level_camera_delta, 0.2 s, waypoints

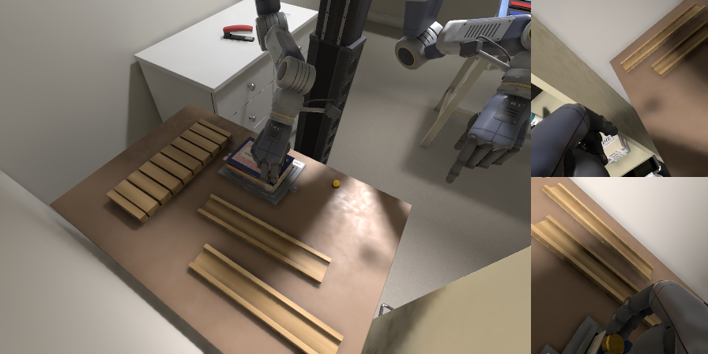R 28 502 395, -1 100 -4, -46 -4 -89, 18, tips 16 29 124, 24 60 126, 6 63 125, -10 42 57, -22 41 52. L 394 382 340, 0 100 0, 55 0 84, 63, tips 15 7 124, 15 -99 126, 6 -44 74, -10 -40 66, -21 -39 59. Base. Camera 571, 1 79 61, 100 -1 0

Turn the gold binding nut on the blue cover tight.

R497500500500491501501t499499500i500502500m500501500r500500500l501499501 L499500500500500500501t500500500i500499500m500500500r500499500l500500500 B500500500
